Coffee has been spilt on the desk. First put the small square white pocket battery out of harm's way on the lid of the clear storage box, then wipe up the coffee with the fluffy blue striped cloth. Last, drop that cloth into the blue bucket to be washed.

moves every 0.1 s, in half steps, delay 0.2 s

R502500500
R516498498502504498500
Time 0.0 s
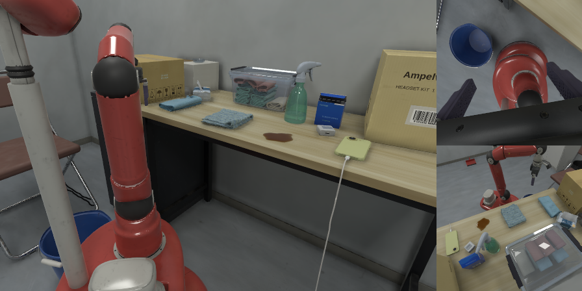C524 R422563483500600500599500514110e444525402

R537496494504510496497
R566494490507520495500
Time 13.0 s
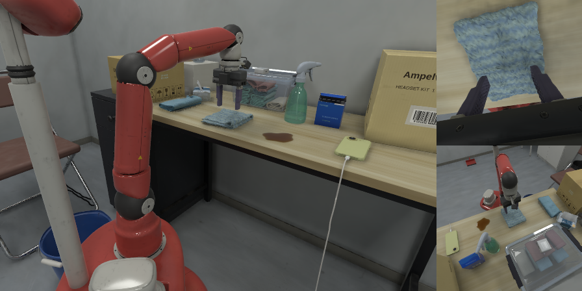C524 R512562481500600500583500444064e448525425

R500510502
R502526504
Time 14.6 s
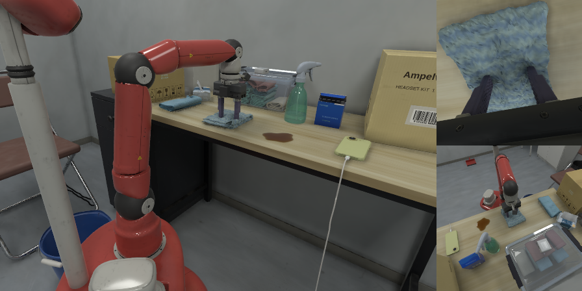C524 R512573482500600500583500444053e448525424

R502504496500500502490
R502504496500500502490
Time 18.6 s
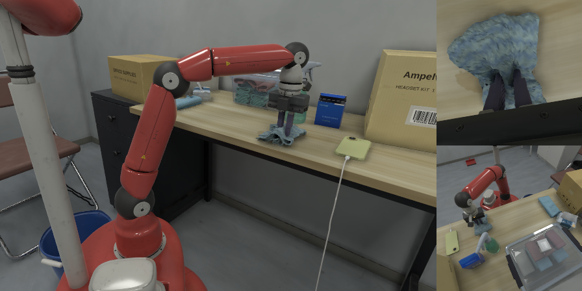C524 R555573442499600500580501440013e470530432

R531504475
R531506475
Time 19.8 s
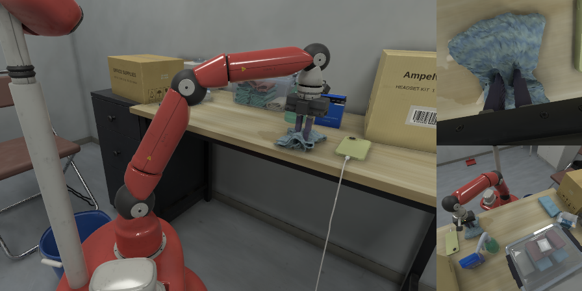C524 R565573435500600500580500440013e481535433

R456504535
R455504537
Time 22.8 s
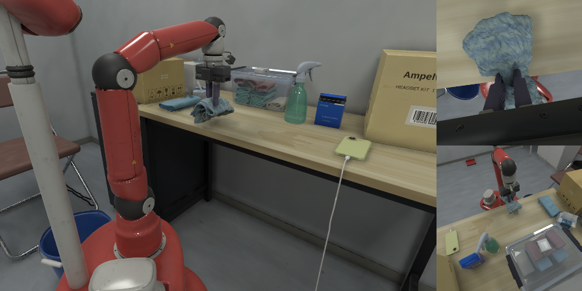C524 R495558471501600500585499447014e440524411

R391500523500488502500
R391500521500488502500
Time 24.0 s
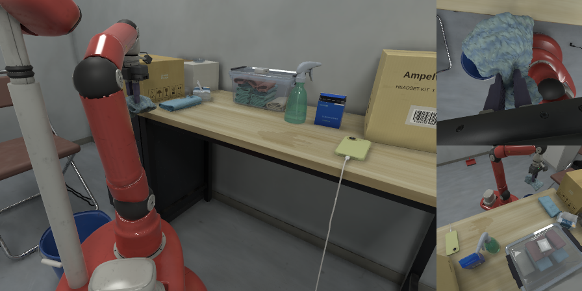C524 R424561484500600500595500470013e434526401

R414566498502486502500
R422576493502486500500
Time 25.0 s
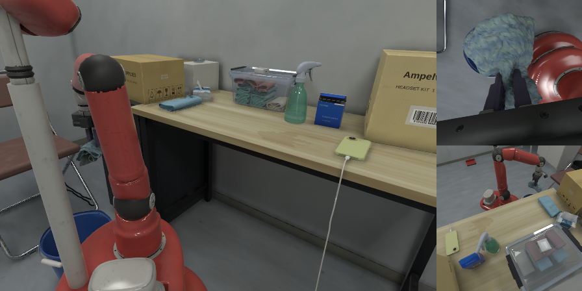C524 R385605478500600500600500493013e434525408

R450596478500486502500
R450596478502488502500
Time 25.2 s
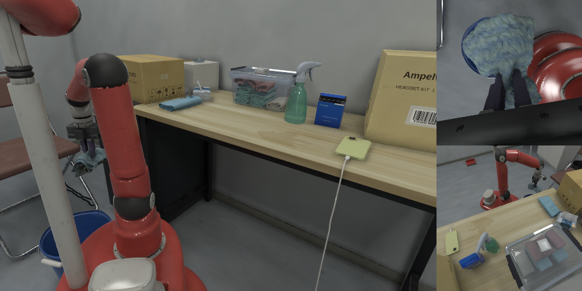C524 R379616476500600500600500497013e433524415

R450594480502488502500
R452594480500488500500
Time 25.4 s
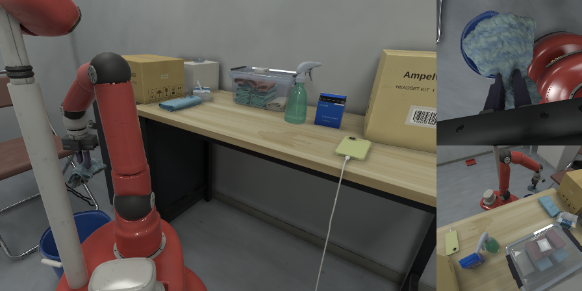C524 R374626474500600499600500502013e433525423

R452596480500488500500
R456600481502488502500
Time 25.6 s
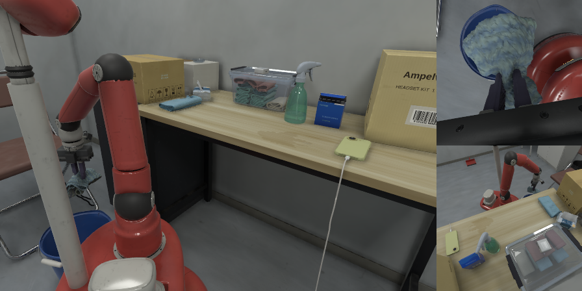C524 R368637472500600500600500506013e431526434

R462602483502488502500
R471604487500490502500
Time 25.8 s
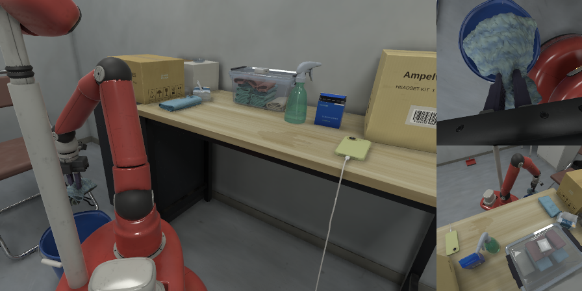C524 R363647470500600500600500510013e426530445

R477604491e426554562
R485602494e428556550
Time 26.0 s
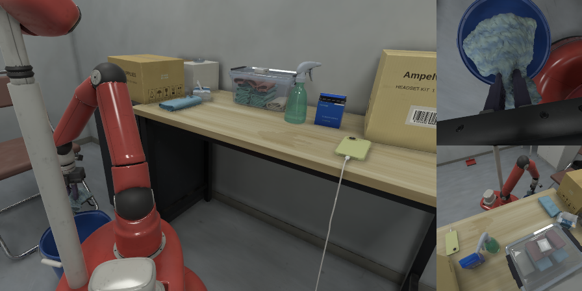C524 R359659468500600500599500514013e419534454

R492594497502498500500e430552534
R498572500e443540520
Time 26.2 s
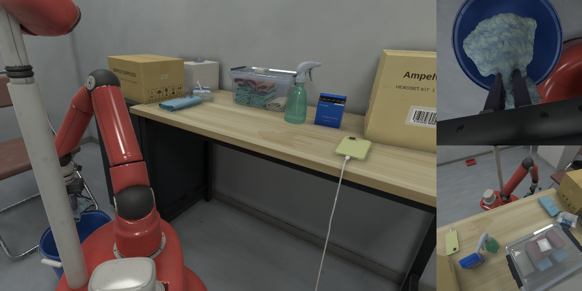C524 R357670467500600499599500515013e411540461

R500546500e462528512
R502522500
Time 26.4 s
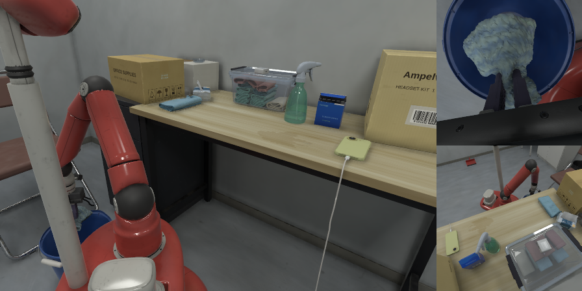C524 R356680467500600499599500515013e404546465

hold
hold
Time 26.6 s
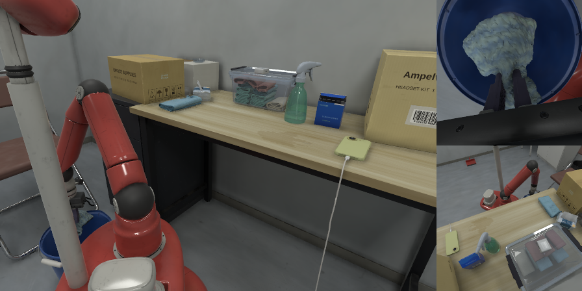C524 R356685467500600500599500515013e400549466

hold
R500498500
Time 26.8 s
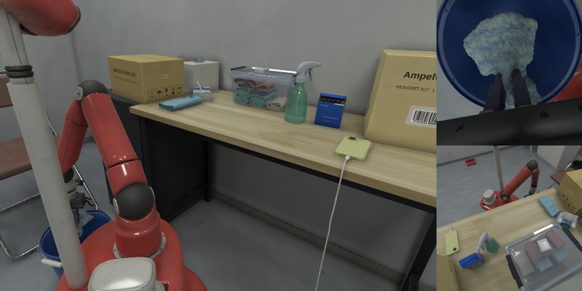C524 R356685467500600500599500515013e399550466

hold
hold
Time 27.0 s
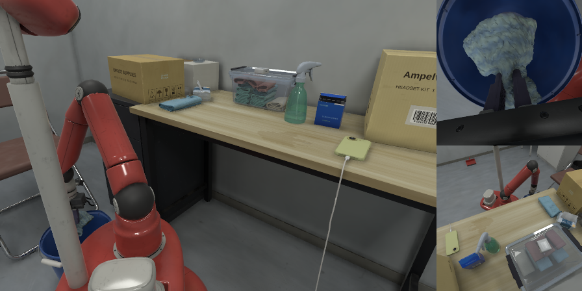C524 R356685467500600500599500515013e399550466

hold
R502498500
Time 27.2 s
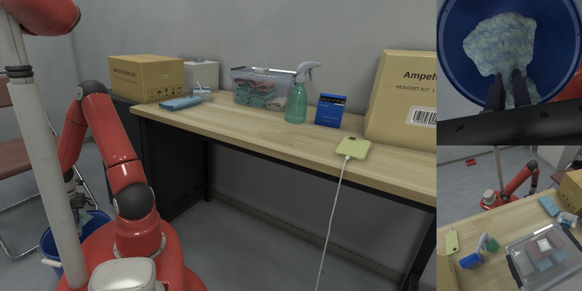C524 R356685467500600500599500515013e399550466

hold
hold
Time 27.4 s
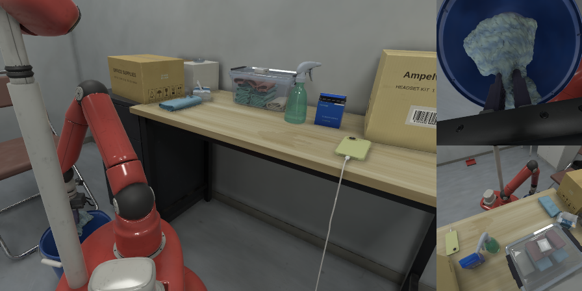C524 R356685467500600500599500515013e399550466

R500498498500498500500
hold
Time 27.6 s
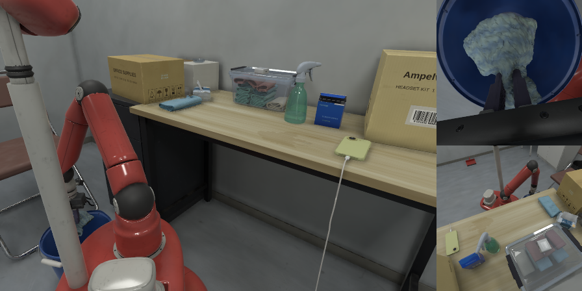C524 R356685467500600500599500515013e399550466

hold
R502498500
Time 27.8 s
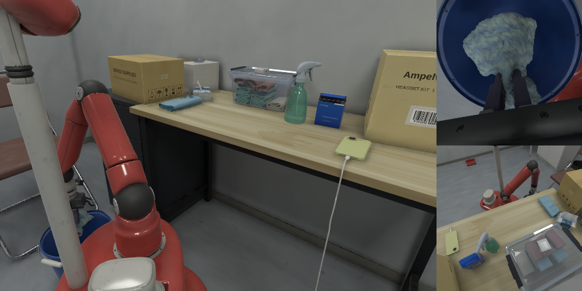C524 R356685467500600500599500515013e399550466

hold
R500498500500500500540
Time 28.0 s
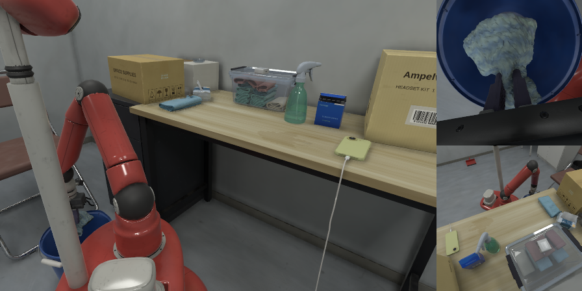C524 R356685467500600500599500515013e399550466

R500498500500500500540
R500498498500498500540
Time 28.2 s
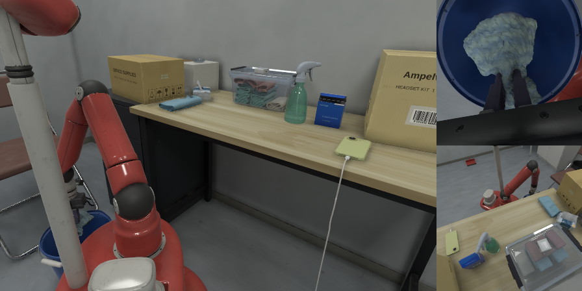C524 R356685467500600500599500515013e399550466

R502498498500498500530
hold
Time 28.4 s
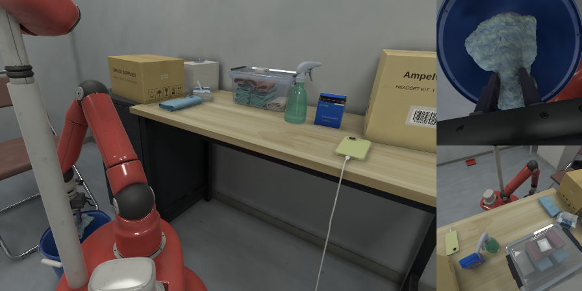C524 R356685467500600500599500515038e399550466

hold
R500494500500500502503
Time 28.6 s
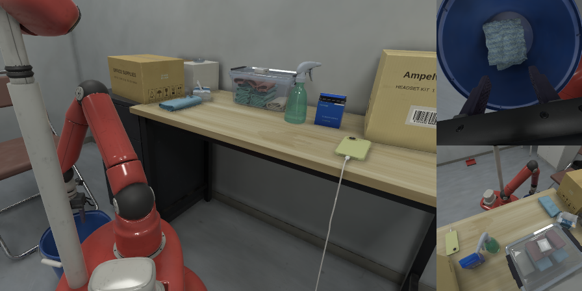C524 R356685467500600500599500516060e399550466

R500478500
R500456500502500500507
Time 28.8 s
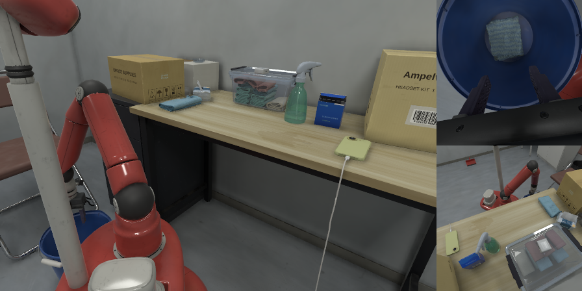C524 R356685467500600500599500516063e399550466

R502428500
R502408498500500500507
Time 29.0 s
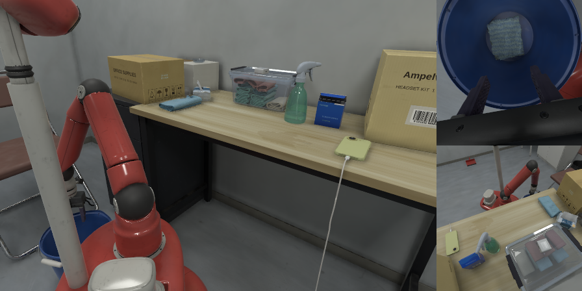C524 R356682467499600500599501516069e401549466

R502404498
R500410500500500500503
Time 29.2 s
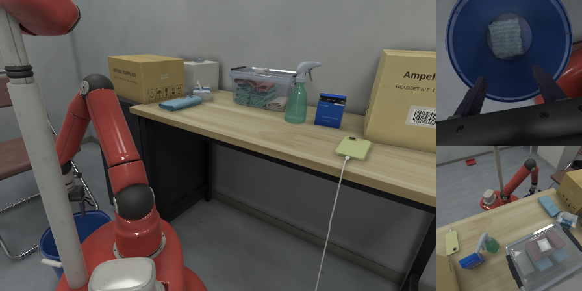C524 R356673467500600500599500516076e405544463

R500430500
R500452500
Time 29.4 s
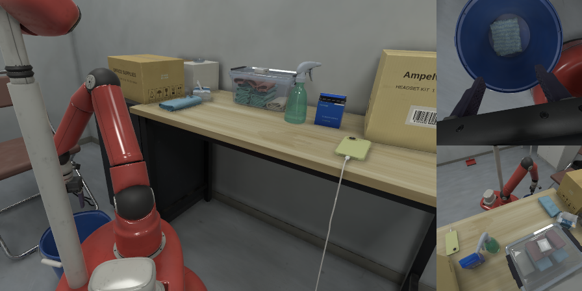C524 R357663467499600500599501516080e412539459

R502478498
R500492498
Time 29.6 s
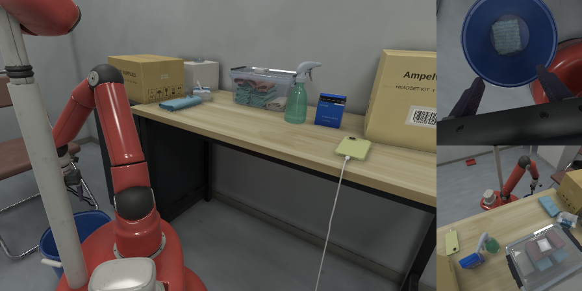C524 R357656467499600501599501516080e416536455

hold
hold
